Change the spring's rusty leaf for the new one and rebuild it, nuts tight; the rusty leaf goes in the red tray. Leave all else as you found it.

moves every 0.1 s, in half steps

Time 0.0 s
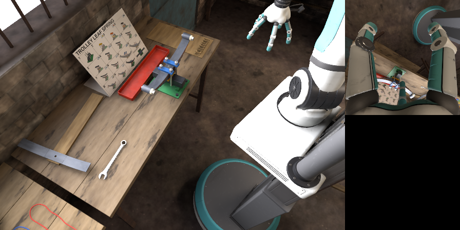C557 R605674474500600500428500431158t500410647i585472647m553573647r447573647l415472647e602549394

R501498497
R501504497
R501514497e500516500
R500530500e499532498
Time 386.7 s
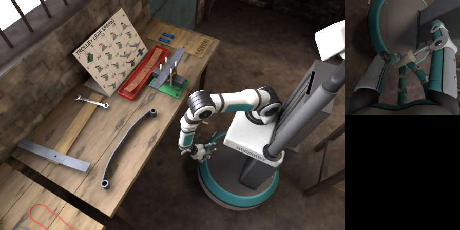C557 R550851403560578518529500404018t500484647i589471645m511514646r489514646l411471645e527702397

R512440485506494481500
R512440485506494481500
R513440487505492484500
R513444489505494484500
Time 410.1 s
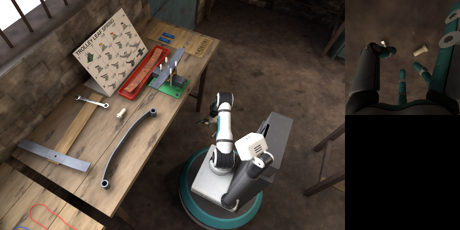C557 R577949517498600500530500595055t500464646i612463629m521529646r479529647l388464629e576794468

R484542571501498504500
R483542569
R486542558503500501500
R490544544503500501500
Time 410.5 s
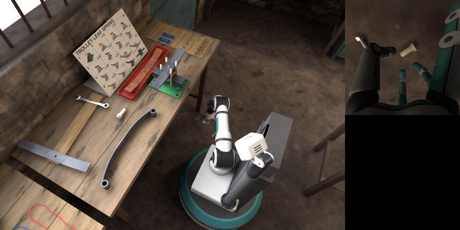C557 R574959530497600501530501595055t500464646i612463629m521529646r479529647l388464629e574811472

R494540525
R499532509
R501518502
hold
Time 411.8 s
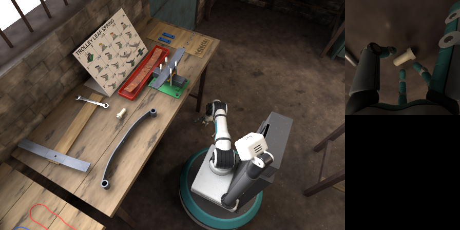C557 R574972533496600502530500595055t500464646i612463629m521529646r479529647l388464629e574827472

R500512500
R500506500501500502500
R500500500
hold
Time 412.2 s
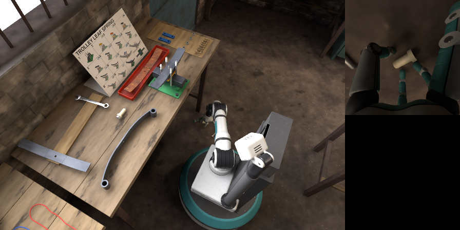C557 R574974533496600502530500595055t500464646i612463629m521529646r479529646l388464629e574829472

hold
R500500500
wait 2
Rt500501500m500499500r501499500
Rt500505500m498497500r503497500
hold
Rt500505500m498497500r503496500
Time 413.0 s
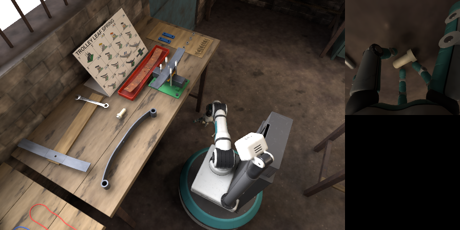C557 R574974534496600502530499595049t500469646i612463629m519526646r481527646l388464629e574829472

Rt500505500m498497500r503496500
Rt500504500m498497500
Rt500505500m498497500r503496500
Rt500505500m498497500r503496500
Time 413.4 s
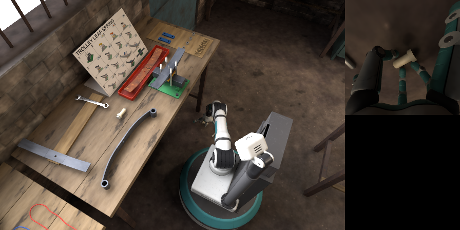C557 R574974534496600502530499595040t500474646i612463629m517523646r483524647l388464629e574829472

Rm498497500r503496500
Rt500505500m498497500r503496500
Rt500505500m497497500r503495500
Rm497497500r503495500
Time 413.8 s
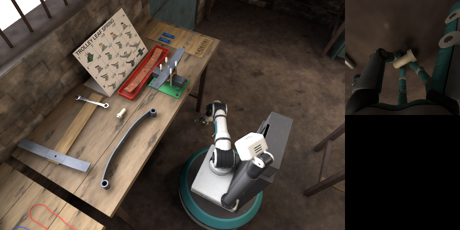C557 R574974534496600502530499595030t500480647i612463629m514520646r485520647l388464629e574829472

Rt500505500m497497500r503495499
Rt500505500m498496500r504495499
Rt500505500m498496500r503495500
Rt500501500m498496500r501498500
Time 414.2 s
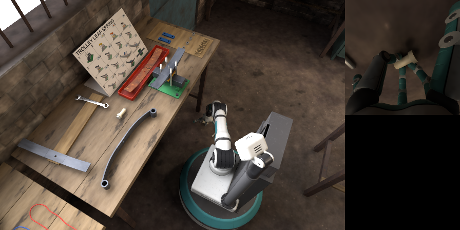C557 R574974534496600502530499595022t500484647i612463629m512517647r488517647l388464629e574829472

Rt500502499m500499500
Rt500508496i498501502m497495497r504495497l502500502
Rt500514492i494502505m494492494r507491494l505501504
Rt500517490m492489492r509488492l506502505
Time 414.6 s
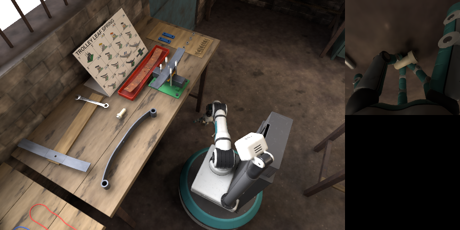C557 R574974533496600502530500595019t500486646i609465632m510516646r489516646l390464632e574830472

Ri494502505r508488492l506502505
Ri494502505m494489494r506488494l506502505
Ri494502505m495489494r505489494l506502505
Ri494502504l506502504
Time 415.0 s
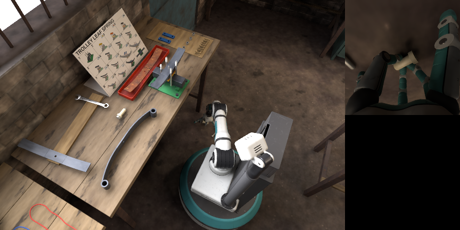C557 R573975533496600502530500595017t500486646i603467638m509515645r491515645l397466638e574830472

Ri494502504m496489495r504489494l506502504
Ri494502504l506502504
Ri493502504r504488494l507502504
Rl507502504
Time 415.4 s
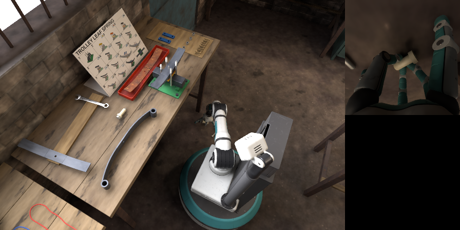C557 R574975533496600502530500595017t500486646i595469643m510515645r491515645l405469642e574830472

hold
R500496500i497501502m496488494r504488494l504502502
R500486500
R500474500
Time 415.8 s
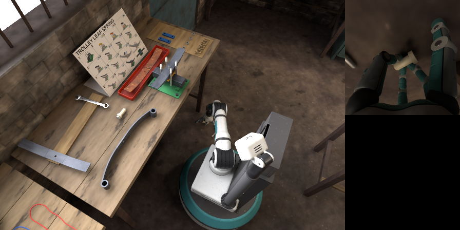C557 R574973533496600502530500595017t500486646i592470644m510515645r491515645l409471645e574829472

R501464497500498500500
R502458489499496498500i500500499r503488494l502500501
R506450468499492498500
R512442447499484498500
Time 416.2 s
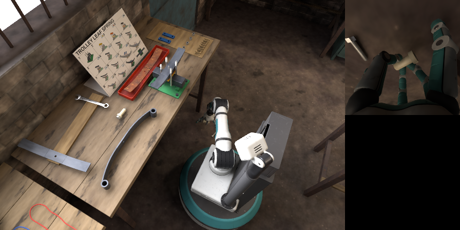C557 R575963528496600502526499597017t500486646i591470644m510515645r490515645l411471645e574817472

R516438435499480498500i498501501m497488494
R516436429499478498500
R517436427499478496500
R518438428499478496500
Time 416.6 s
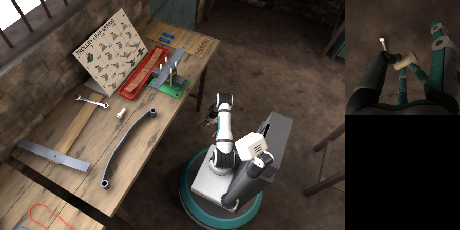C557 R578949513498600501509499600017t500486646i589471645m510515645r490515645l411471645e576797469

R515442433497480499500
R514450440497482499500
R510462456499488498500
R507476472499492498500m497487494r502488494
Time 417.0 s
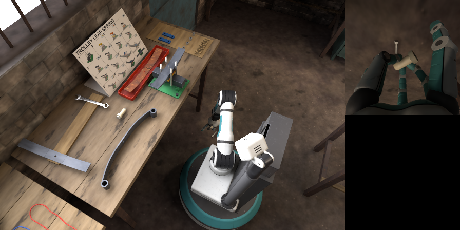C557 R581940501499600501497499600017t500486646i589471645m510515645r490515645l411471645e578783464

R504488486
R501494496
hold
hold
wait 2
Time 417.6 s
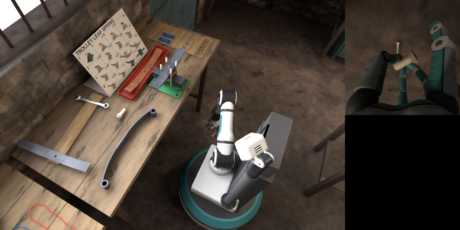C557 R581939500500600500496500600017t500486646i589471645m510515645r490514645l411471645e578782463

R500492500
R500484500e500486500
R500478500m498487494r501488494e499480503
R500474500e499474503
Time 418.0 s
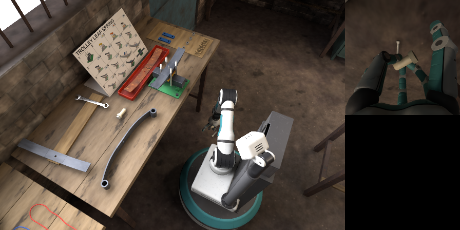C557 R581935500500600500496500600017t500486646i589471645m510514645r490514645l411471645e578779463

R499468498e500468500
R500460500e499462498
R500454500e499456496
R500450500e499454496
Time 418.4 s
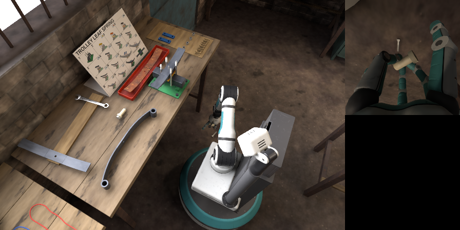C557 R581926500500600500496500600017t500485646i589471645m510514645r490514645l411471645e578771462

R500454500e499456498
R500456500e500458500
R500456500e500458500
R500456500e500458500
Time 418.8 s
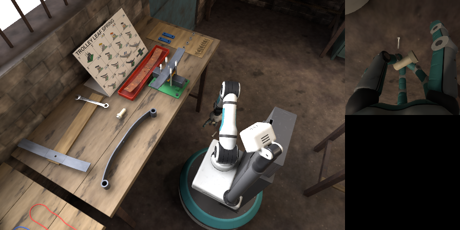C557 R581917500500600500496500600017t500485646i589471645m510514645r490514645l411471645e578761462

R500458500e500460500
R500458500t500516490m499487494r500488495e500460500
R499460498e500462500
R499462498e500462500
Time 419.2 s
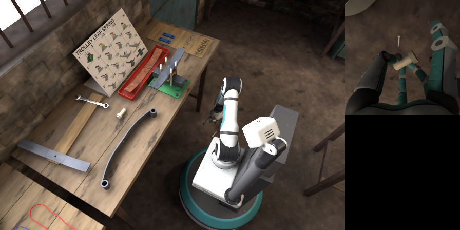C557 R581908500500600500496500600017t500485646i589471645m511514645r489514645l411471645e578752462

R500462500e500464500
R500460500e500462500
R500460500e500462500
R500460500e500462500
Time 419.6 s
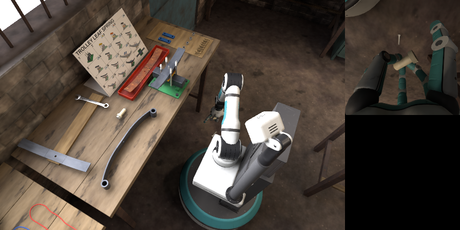C557 R581900500500600500496500600017t500485646i589471645m511514645r489514645l411471645e578744462

R501462497e500462500
R501460497e500462500
R500460500e500462500
R500460500e498462501
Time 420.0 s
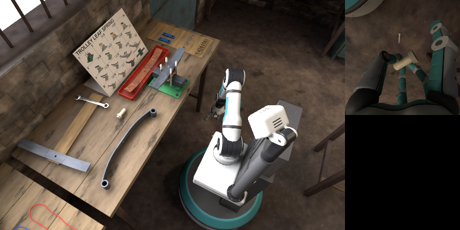C557 R581891500500600500496500600017t500485646i589471645m511514645r489514645l411471645e578735462

R500460500e498462501
R499460498e500460500
R499460498e500460500
R500460500e500462500
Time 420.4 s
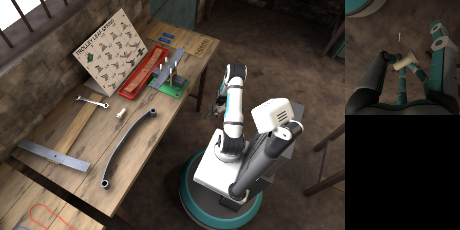C557 R581883500500600500496500600017t500485646i589471645m511514645r489514645l411471645e578727462

R500460500e500462500
R499458498e500458500
R499454498t500517489r500489496e500456500
R500454500e500456500
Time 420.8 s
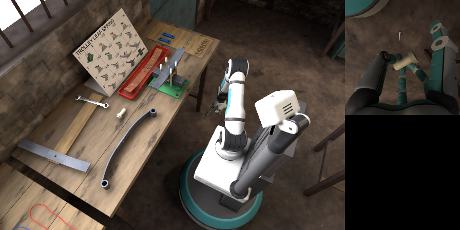C557 R581873500500600500496500600017t500485646i589471645m511514645r489514645l411471645e578718462

R500456500e500458500
R499458498e500460500
R499458498e500460500
R500456500e500458500
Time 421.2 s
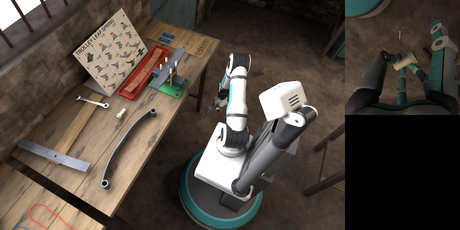C557 R581864500500600500496500600017t500485646i589471645m511514645r489514646l411471645e578708462

R502456499e500458500
R501458497e500460500
R499460498e500462500
R500460500e498462501
